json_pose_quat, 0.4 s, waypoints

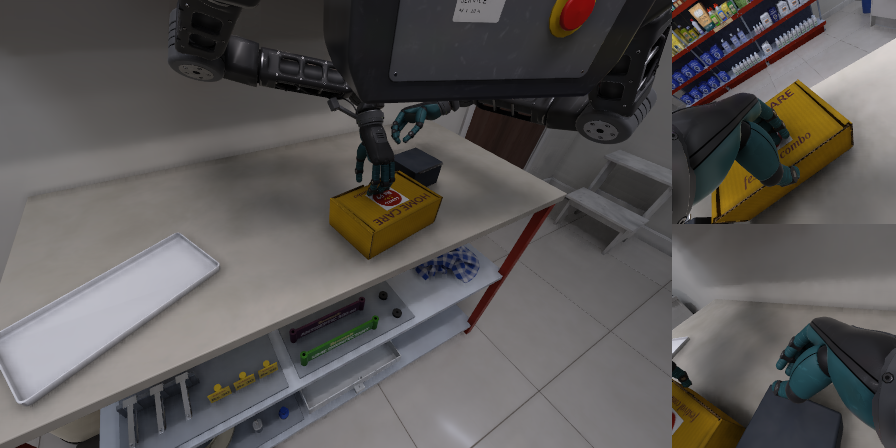R 376 -138 973, -53 57 -63, 79 60 -12, 16, tips 15 31 124, 21 63 125, 4 62 125, -12 63 121. L 191 25 948, 0 12 -99, 96 28 3, 42, tips 15 -18 124, 21 -76 126, 4 -75 125, -13 -76 121. Base. Camera -396 251 1359, 73 -19 -66, -22 -97 5
{"right": {"position": [0.376, -0.138, 0.973], "rotation": [0.408, -0.422, -0.797, -0.141], "gripper": 0.016, "thumb": [0.015, 0.031, 0.124], "index": [0.021, 0.063, 0.125], "middle": [0.004, 0.062, 0.125], "ring": [-0.012, 0.063, 0.121]}, "left": {"position": [0.191, 0.025, 0.948], "rotation": [0.038, -0.600, -0.798, -0.047], "gripper": 0.042, "thumb": [0.015, -0.018, 0.124], "index": [0.021, -0.076, 0.126], "middle": [0.004, -0.075, 0.125], "ring": [-0.013, -0.076, 0.121]}, "base": [0.000, 0.000, 0.000]}

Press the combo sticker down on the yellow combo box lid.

{"right": {"position": [0.377, -0.139, 0.973]}, "left": {"position": [0.206, -0.006, 0.952], "rotation": [0.037, -0.599, -0.798, -0.050], "gripper": 0.043, "index": [0.022, -0.076, 0.126], "middle": [0.004, -0.076, 0.126]}}
